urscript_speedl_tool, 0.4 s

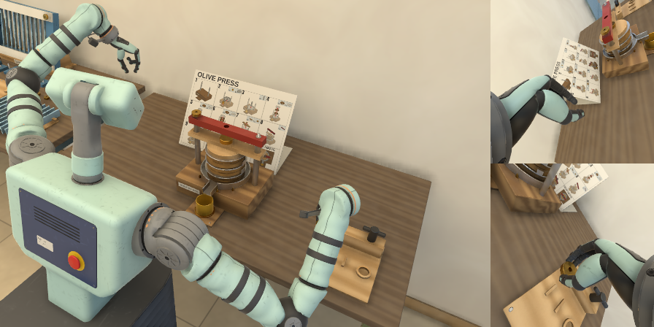R 248 802 751, 0 100 -1, 13 1 99, 24, tips 13 23 104, 20 58 105, 5 59 104. L -362 601 1246, -1 100 -1, -98 -1 -22, 6, tips 13 -26 104, 13 -53 105, 6 -36 62. Base. Camera 1720, 3 62 78, 100 -5 0

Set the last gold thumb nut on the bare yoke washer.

speedl(in_tool([0.145, 0.144, -0.132, 0.00, 0.00, 0.00]), a=5) # right
rq_move(227) # right
set_thumb([0.000, 0.000, 0.000]) # right
set_index([0.000, 0.000, 0.000]) # right
set_middle([0.000, 0.000, 0.000]) # right
speedl(in_tool([0.000, 0.000, 0.000, 0.00, 0.00, 0.00]), a=5) # left
rq_move(233) # left
set_thumb([0.000, 0.000, 0.000]) # left
set_index([0.000, 0.000, 0.000]) # left
set_middle([0.000, 0.000, 0.000]) # left
set_base([0.000, 0.000, 0.000])
